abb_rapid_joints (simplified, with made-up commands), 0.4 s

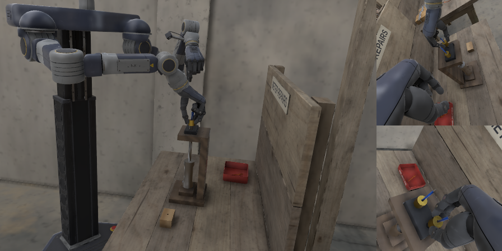R joints 1 85 -85 66 89 -56 -10, 510 159 320, 0 0 -100, 30 96 0, 14, tips 16 32 124, 23 61 125, 7 61 125, -10 43 56, -22 42 51. L joints 94 66 -44 123 99 -104 -8, 313 327 432, 0 0 -100, -86 52 0, 6, tips 15 -32 124, 15 -61 125, 6 -44 74, -9 -40 66, -22 -39 59. Torso joints 662. Base. Camera 1285 -613 642, -68 67 -30, 68 73 6
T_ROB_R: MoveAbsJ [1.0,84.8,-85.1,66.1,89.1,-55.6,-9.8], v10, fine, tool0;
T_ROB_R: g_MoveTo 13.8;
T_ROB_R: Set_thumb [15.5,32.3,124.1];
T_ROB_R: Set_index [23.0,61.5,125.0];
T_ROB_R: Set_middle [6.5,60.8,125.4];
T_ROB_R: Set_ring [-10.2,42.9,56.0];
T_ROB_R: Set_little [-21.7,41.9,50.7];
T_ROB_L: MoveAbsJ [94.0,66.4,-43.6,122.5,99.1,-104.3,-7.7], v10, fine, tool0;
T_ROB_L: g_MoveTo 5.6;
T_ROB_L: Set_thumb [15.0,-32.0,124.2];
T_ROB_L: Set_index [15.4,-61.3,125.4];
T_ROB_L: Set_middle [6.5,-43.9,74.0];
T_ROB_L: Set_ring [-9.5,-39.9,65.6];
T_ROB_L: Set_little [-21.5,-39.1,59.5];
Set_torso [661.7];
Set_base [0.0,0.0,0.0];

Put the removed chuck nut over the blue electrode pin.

T_ROB_R: MoveAbsJ [1.3,86.3,-89.5,70.0,81.8,-52.4,7.7], v50, fine, tool0;
T_ROB_R: g_MoveTo 0.3;
T_ROB_R: Set_thumb [16.2,48.7,118.9];
T_ROB_R: Set_index [22.0,54.6,123.0];
T_ROB_R: Set_middle [6.0,51.2,120.9];
T_ROB_R: Set_ring [-10.3,43.2,56.0];
T_ROB_R: Set_little [-21.3,41.9,50.6];
T_ROB_L: MoveAbsJ [94.1,66.2,-43.7,122.6,99.0,-104.3,-7.8], v10, fine, tool0;
T_ROB_L: Set_thumb [15.1,-32.6,124.2];
T_ROB_L: Set_index [15.2,-61.4,125.4];
T_ROB_L: Set_middle [6.4,-43.8,74.0];
T_ROB_L: Set_little [-21.4,-39.1,59.6];
